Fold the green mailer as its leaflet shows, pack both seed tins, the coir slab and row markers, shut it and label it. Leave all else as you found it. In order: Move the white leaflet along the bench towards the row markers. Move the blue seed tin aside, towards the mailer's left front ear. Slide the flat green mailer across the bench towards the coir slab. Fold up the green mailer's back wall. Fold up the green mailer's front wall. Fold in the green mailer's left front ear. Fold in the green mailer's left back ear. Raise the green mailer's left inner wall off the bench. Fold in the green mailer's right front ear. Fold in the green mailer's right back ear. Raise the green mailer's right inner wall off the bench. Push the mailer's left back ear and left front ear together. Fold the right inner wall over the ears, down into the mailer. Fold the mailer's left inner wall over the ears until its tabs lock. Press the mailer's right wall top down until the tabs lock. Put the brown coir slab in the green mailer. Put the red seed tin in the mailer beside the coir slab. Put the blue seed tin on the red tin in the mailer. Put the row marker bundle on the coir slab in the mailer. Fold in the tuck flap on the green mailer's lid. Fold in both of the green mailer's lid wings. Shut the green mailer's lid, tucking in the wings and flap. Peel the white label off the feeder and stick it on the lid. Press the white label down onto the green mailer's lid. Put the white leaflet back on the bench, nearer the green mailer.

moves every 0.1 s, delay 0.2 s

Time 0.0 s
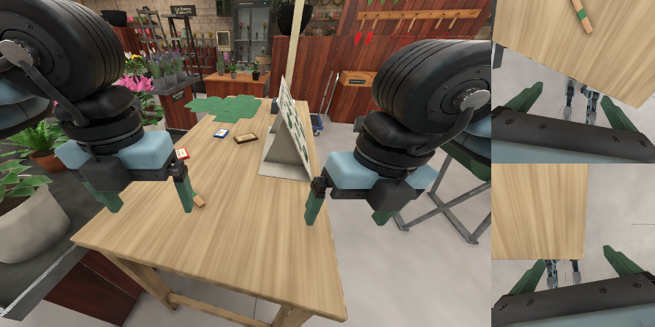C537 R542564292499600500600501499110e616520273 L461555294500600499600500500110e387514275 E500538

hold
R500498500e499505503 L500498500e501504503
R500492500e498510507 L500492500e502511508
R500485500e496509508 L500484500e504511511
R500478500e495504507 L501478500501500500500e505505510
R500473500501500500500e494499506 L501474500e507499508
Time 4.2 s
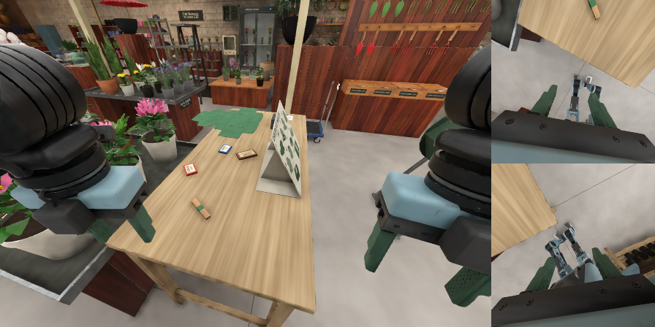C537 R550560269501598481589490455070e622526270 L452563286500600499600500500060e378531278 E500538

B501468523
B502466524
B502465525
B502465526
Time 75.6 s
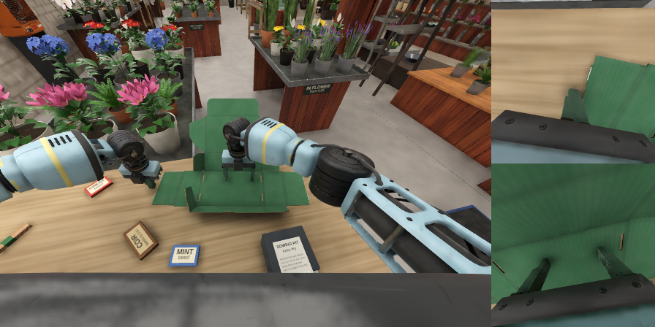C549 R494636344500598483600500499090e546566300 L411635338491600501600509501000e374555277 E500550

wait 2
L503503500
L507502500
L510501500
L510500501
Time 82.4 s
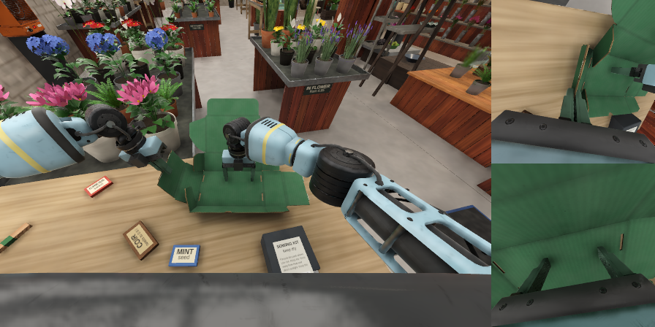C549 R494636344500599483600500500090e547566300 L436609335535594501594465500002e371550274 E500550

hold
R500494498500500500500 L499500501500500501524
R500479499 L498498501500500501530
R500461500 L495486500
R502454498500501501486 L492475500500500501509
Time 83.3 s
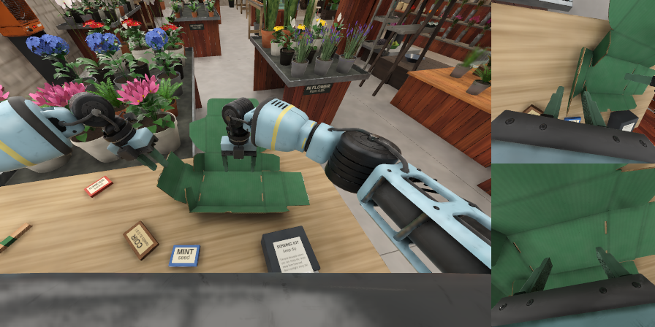C549 R496617343498599485600502499077e557558303 L432600336530596500596470500035e370546274 E500550

R541499475506501506500 L539503507499500510500
R541499473506501506470 L549506508499500510514
R541500469505500505500 L554513509498500508500
R538502463504500505491 L553519509495500506513e552504533
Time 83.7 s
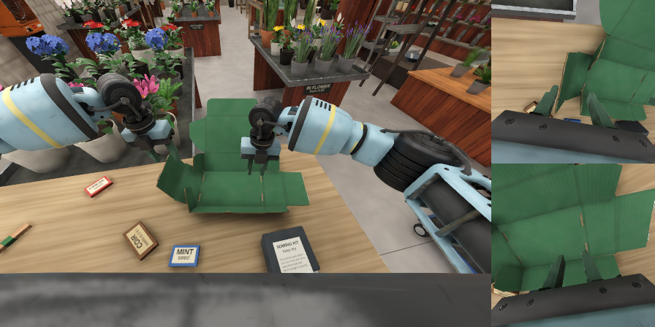C549 R511612333491599493600509499030e584559300 L442597339510599500599490501055e381543285 E500550

R528505455503500503500 L549526508492500503500e553509528
R518507449501500501495 L547530509492501501508
R511508454500500501500 L540538508493501500500
R508507465 L532546506494500499500
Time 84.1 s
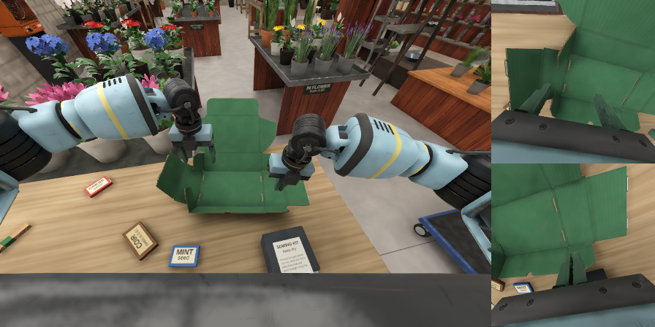C549 R526612317484599501599516499003e607560289 L465604342500600492600500501081e403545299 E500550

R504504480 L518549503496500499500
R501501493 L505546501
L499535501
L499523500
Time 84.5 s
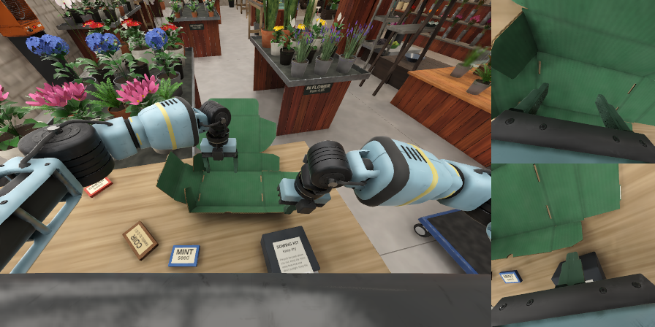C549 R530614301483598501598517499000e614563283 L479623345500598482600500501089e422555304 E500550

L500516500
R500501500 L500513500
L500510500
hold
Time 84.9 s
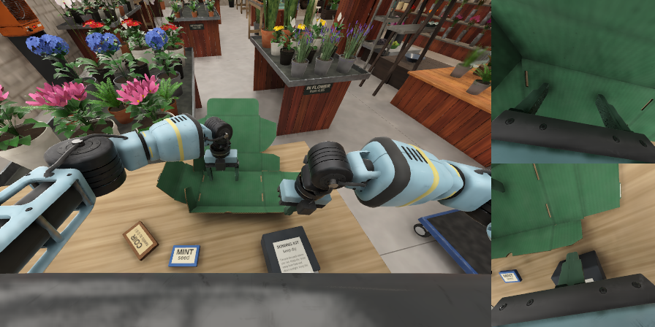C549 R530614301483599501599517499000e614563283 L479634345501598482600499501089e424561303 E500550

hold
hold
hold
hold
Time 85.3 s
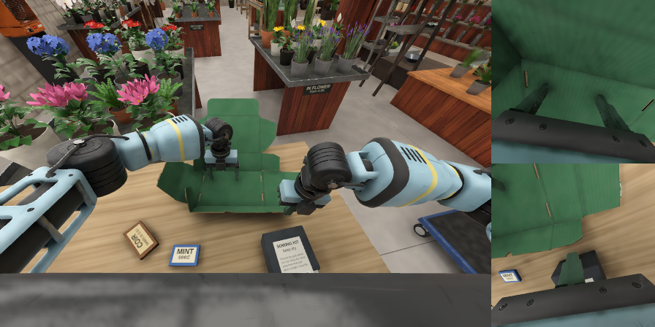C549 R530615301483599501599517499000e614563284 L480635345501599483600499501089e425562304 E500550

R500500502
R500500503
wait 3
R501517501
R501534500
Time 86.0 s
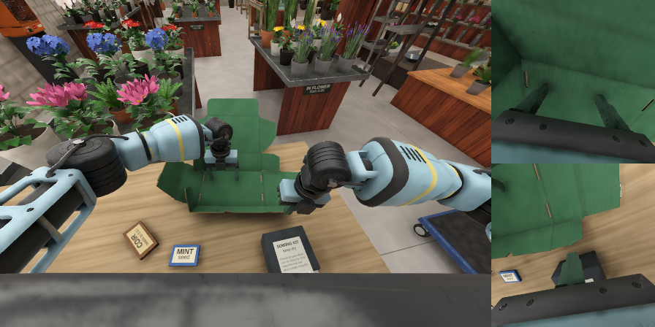C549 R530614301483599501599517499000e614563284 L480635345501599483600499501089e425562304 E500550

R501536501499501500500
R500528504
R500515512
R501503520
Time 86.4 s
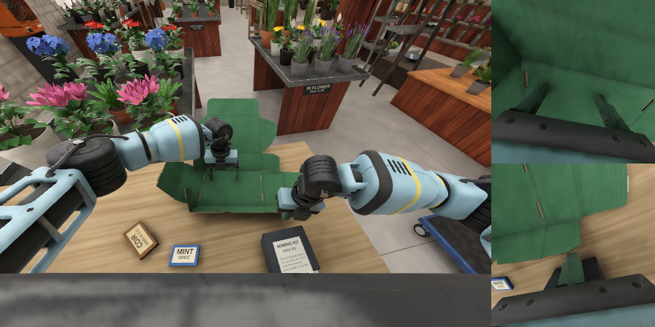C549 R530625301483599500599517499000e614568282 L479635345501599483600499501089e425562304 E500550

R499495527
R496494529500501501500 L500510500
R488492527500500504500
R479489522500500506500
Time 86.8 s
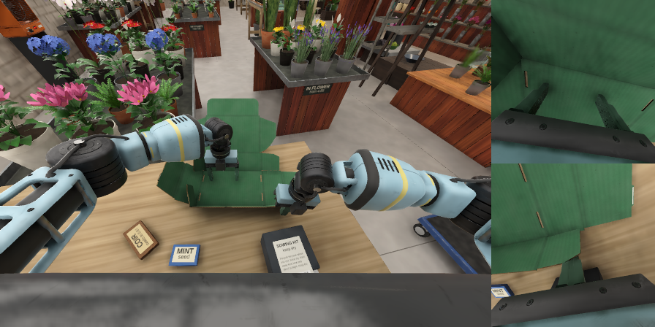C549 R530627308483598500598517499000e612569284 L479635346501599483600499501089e425562304 E500550

R470490516499500508500
R466492511500500509500
R465497505500500509500
R466501500500500509500
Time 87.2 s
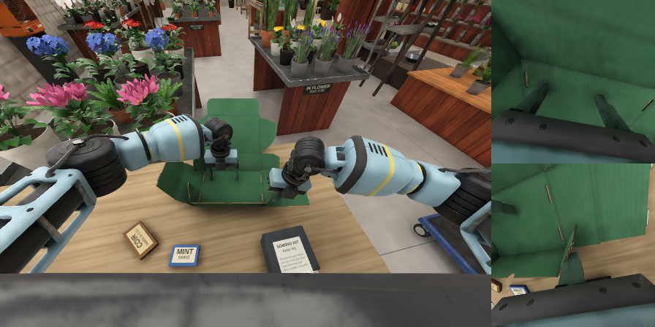C549 R522623317474597500597526498000e607568287 L480634345501599483600499501089e425562304 E500550

R470503497500500507500
R479505496
R502502500500500498500
R525497506500500494500
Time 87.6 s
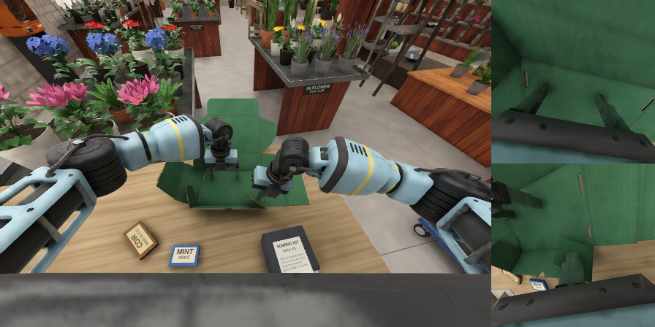C549 R508622317463593500593537498000e600572290 L480635345501599483600499501089e425562304 E500550

R542494514500500492500
R548495522500500491500
R542497536500500492500
R532500547499500494500
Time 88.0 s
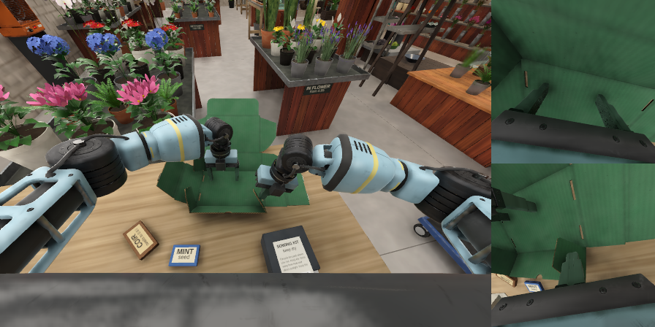C549 R516622319470595501595530499000e603569289 L480635345501599483600499501089e425562304 E500550

R527501553499500495500
R526502554500500496500
R524504551500500497500
R520508546500500497500
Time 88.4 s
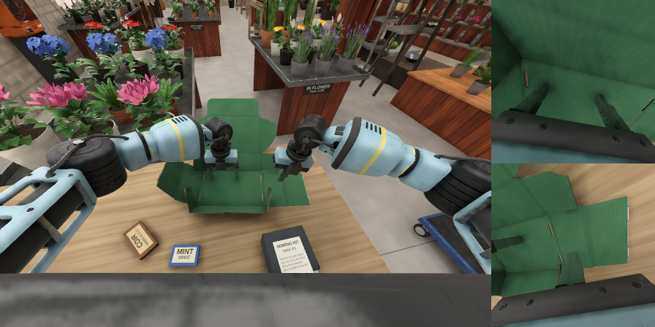C549 R532621337479598500598521499000e604565291 L480635345501599483600499501089e425562304 E500550

R511515537
R503521527
R500516515
R499507505
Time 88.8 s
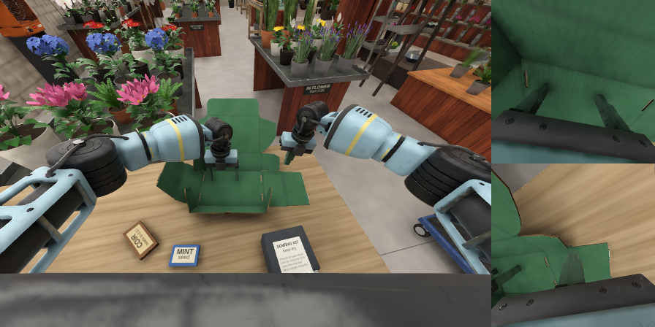C549 R540624357483599500599517499000e595563296 L480635345501599483600499501089e425562304 E500550

hold
R500502501
hold
hold
